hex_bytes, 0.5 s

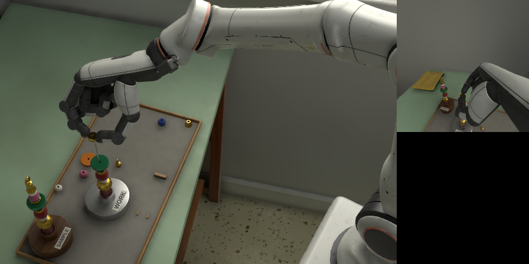R -193 904 652, -29 81 -51, -93 -11 36, 4, tips 25 47 155, 26 81 157, 9 64 89, -14 61 80, -31 60 72. Base. Camera 1144, 0 80 59, 100 0 0

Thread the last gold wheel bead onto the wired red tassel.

7DB7E78477E97FA816FFA8017DB8127F982F817800800800800800800800800800800800800
